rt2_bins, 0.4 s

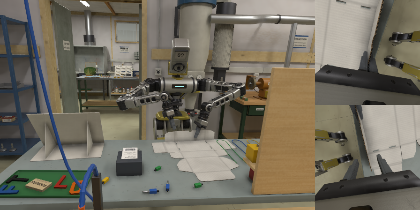R 380 -106 108, 7 29 -96, 100 -2 7, 54. L 388 50 35, 9 -34 -94, -100 0 -10, 3. Base. Camera 1518 -404 550, -96 16 -25, 16 99 2

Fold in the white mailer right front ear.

0 90 109 123 123 123 127 130 128 130 128 127 129 127 255 128 128 128
